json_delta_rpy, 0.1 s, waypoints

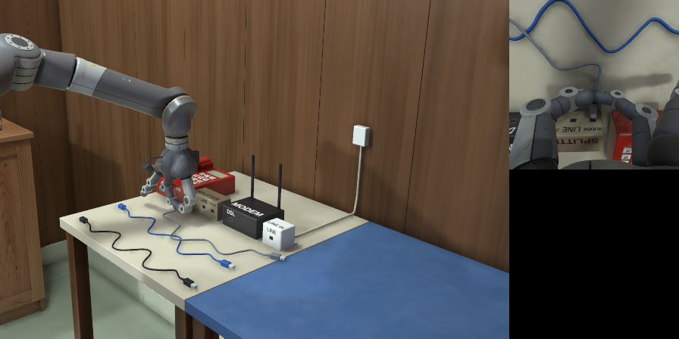R 731 84 803, 2 2 -100, 16 99 2, 0, tips 0 -12 158, 30 126 155, 0 8 161, -30 126 156. Base. Camera -274 -1014 1409, 73 61 -31, 65 -76 3

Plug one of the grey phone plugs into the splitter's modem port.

{"arm": {"position": {"x": 8.3, "y": -1.0, "z": -0.1}, "rotation": {"roll": 0.1, "pitch": 0.1, "yaw": 0.1}, "thumb": {"thumb_x": 0.0, "thumb_y": 3.3, "thumb_z": -1.8}, "index": {"index_x": 0.0, "index_y": -0.5, "index_z": -0.1}, "middle": {"middle_x": 0.0, "middle_y": -6.3, "middle_z": -3.7}, "ring": {"ring_x": 0.0, "ring_y": -1.0, "ring_z": 0.9}}, "base": {"forward": 0.5, "left": 0.0, "turn_left": 0.0}}
